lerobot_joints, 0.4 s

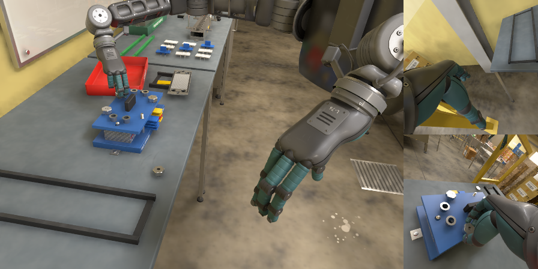R joints 90 68 -98 73 130 -79 -88, 527 -435 89, -1 1 -100, 6 100 1, 25, tips 15 25 124, 24 65 125, 6 65 125, -10 42 56. L joints 59 56 -39 126 57 -98 51, 496 235 229, 0 0 -100, -100 0 0, 96, tips 15 12 123, 21 -106 124, 4 -106 125, -12 -107 122. Torso joints 261. Base. Camera 792 433 533, -46 -69 -56, -85 53 5
{"right_j1.pos": 89.9, "right_j2.pos": 68.5, "right_j3.pos": -98.1, "right_j4.pos": 73.2, "right_j5.pos": 130.4, "right_j6.pos": -79.4, "right_j7.pos": -88.3, "right_grip.pos": 26, "right_thumb_x.pos": 14.7, "right_thumb_y.pos": 25.1, "right_thumb_z.pos": 124.4, "right_index_x.pos": 24.1, "right_index_y.pos": 65.1, "right_index_z.pos": 125.2, "right_middle_x.pos": 6.4, "right_middle_y.pos": 65.5, "right_middle_z.pos": 124.8, "right_ring_x.pos": -10.1, "right_ring_y.pos": 42.2, "right_ring_z.pos": 55.8, "left_j1.pos": 58.8, "left_j2.pos": 56.1, "left_j3.pos": -39.1, "left_j4.pos": 125.9, "left_j5.pos": 57.3, "left_j6.pos": -98.3, "left_j7.pos": 51.2, "left_grip.pos": 100, "left_thumb_x.pos": 15.1, "left_thumb_y.pos": 12.0, "left_thumb_z.pos": 123.1, "left_index_x.pos": 21.1, "left_index_y.pos": -105.7, "left_index_z.pos": 124.2, "left_middle_x.pos": 4.0, "left_middle_y.pos": -106.2, "left_middle_z.pos": 125.3, "left_ring_x.pos": -12.5, "left_ring_y.pos": -106.9, "left_ring_z.pos": 121.5, "t1.pos": 261.2, "forward.pos": 0.0, "left.pos": 0.0, "turn_left.pos": 0.0}

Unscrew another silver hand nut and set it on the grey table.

{"right_j1.pos": 92.3, "right_j2.pos": 81.9, "right_j3.pos": -100.5, "right_j4.pos": 94.6, "right_j5.pos": 113.5, "right_j6.pos": -51.5, "right_j7.pos": -40.4, "right_grip.pos": 33, "right_thumb_x.pos": 13.9, "right_thumb_y.pos": 22.8, "right_thumb_z.pos": 123.3, "right_index_x.pos": 24.2, "right_index_y.pos": 70.4, "right_index_z.pos": 125.2, "right_middle_x.pos": 6.5, "right_middle_y.pos": 69.8, "right_middle_z.pos": 124.8, "right_ring_x.pos": -10.1, "right_ring_y.pos": 41.9, "right_ring_z.pos": 56.7, "left_j1.pos": 58.6, "left_j2.pos": 56.2, "left_j3.pos": -39.2, "left_j4.pos": 125.9, "left_j5.pos": 57.1, "left_j6.pos": -98.0, "left_j7.pos": 51.2, "left_grip.pos": 100, "left_thumb_x.pos": 15.1, "left_thumb_y.pos": 12.0, "left_thumb_z.pos": 123.1, "left_index_x.pos": 21.1, "left_index_y.pos": -105.7, "left_index_z.pos": 124.2, "left_middle_x.pos": 4.0, "left_middle_y.pos": -106.2, "left_middle_z.pos": 125.3, "left_ring_x.pos": -12.5, "left_ring_y.pos": -106.9, "left_ring_z.pos": 121.5, "t1.pos": 262.9, "forward.pos": 0.0, "left.pos": 0.1, "turn_left.pos": 0.0}
